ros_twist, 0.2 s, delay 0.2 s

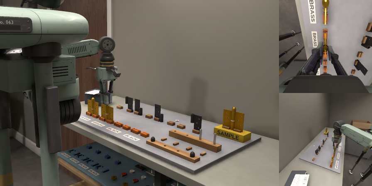R 585 161 118, 0 0 -100, 99 -10 0, 14. Base. Camera -294 -798 425, 74 64 -21, 66 -75 2

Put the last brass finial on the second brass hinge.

twist: {linear: {x: -0.001, y: 0.001, z: -0.012}, angular: {x: 0.00, y: 0.00, z: 0.00}}
gripper: {position: 0.000}
cmd_vel: {linear: {x: 0.000, y: 0.000}, angular: {z: 0.00}}
